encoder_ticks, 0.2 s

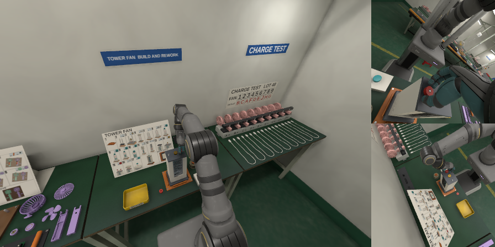R joints 3 39 -5 68 13 110 -164, 452 -16 253, 0 0 -100, -92 39 0, 28, tips 13 19 105, 20 59 105, 5 59 105. Torso joints 569. Base. Camera 21 128 776, 75 -29 -60, -36 -93 0
2077,2486,1995,2817,2198,3297,182,28,13,19,105,20,59,105,5,59,105,569,0,0,2048

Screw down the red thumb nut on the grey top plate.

2076,2491,1998,2810,2188,3301,174,28,13,19,105,20,59,105,5,59,105,569,0,0,2048
